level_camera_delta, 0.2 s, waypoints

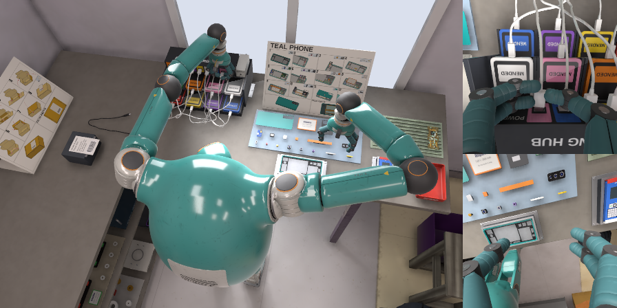R 270 1154 643, 0 100 -1, 92 0 -39, 85, tips 0 -51 146, 12 50 147, -12 50 147. L -153 1206 1018, -3 100 -7, -97 -1 26, 7, tips 0 14 129, 12 -7 130, -12 -13 130. Base. Camera 1348, -8 88 47, 100 9 0

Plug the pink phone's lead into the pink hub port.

R500500501500500500499t500500499i500500500m500500500 L501500508502500500493t500487492i500510494m500511495 B500500500
